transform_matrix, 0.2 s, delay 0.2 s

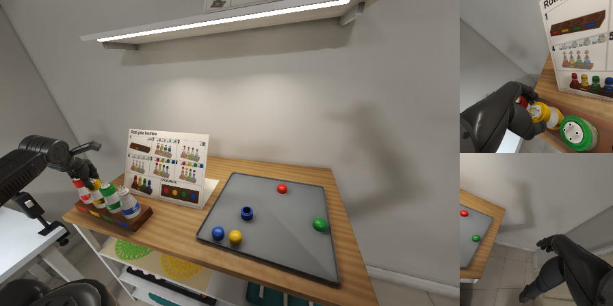R 446 -157 410, 0 0 -100, 100 0 0, 96, tips 15 -12 123, 21 106 124, 4 106 125, -13 107 122, -28 104 102. L 154 800 145, 0 1 -100, -37 -93 -1, 37, tips 14 -20 124, 23 -71 125, 6 -72 124, -10 -43 56, -22 -42 51. Base. Camera 120 61 513, 65 58 -49, 63 -77 -7
right matrix: 0.001 1.000 0.003 0.446 1.000 -0.001 -0.001 -0.157 -0.001 0.003 -1.000 0.410; gripper: 0.096; thumb: 0.015 -0.012 0.123; index: 0.021 0.106 0.124; middle: 0.004 0.106 0.125; ring: -0.013 0.107 0.122; little: -0.028 0.104 0.102
left matrix: 0.928 -0.372 0.000 0.154 -0.372 -0.928 0.006 0.800 -0.002 -0.005 -1.000 0.145; gripper: 0.037; thumb: 0.014 -0.020 0.124; index: 0.023 -0.071 0.125; middle: 0.006 -0.072 0.124; ring: -0.010 -0.043 0.056; little: -0.022 -0.042 0.051
base: 0.000 0.000 0.000

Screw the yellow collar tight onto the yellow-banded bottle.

right matrix: 0.002 1.000 0.002 0.447 1.000 -0.002 0.000 -0.157 0.000 0.002 -1.000 0.408
left matrix: 0.862 0.507 -0.002 0.155 0.507 -0.862 0.001 0.800 -0.002 -0.002 -1.000 0.144; gripper: 0.022; thumb: 0.018 -0.053 0.114; index: 0.021 -0.055 0.120; middle: 0.006 -0.056 0.119
